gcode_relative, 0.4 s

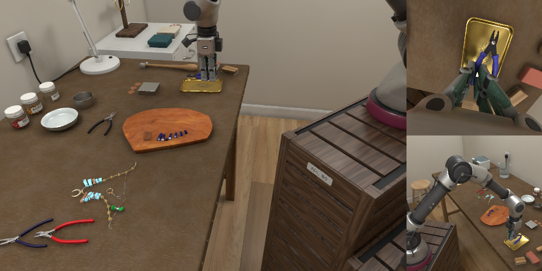R 778 217 56, 0 -1 -100, 71 -70 0, 10. Camera -24 717 520, 68 -39 -61, -53 -85 -4

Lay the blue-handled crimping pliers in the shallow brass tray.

G91 G1 X1.1 Y0.2 Z-27.5 A0.1 B0.3 C-0.3 S0.3
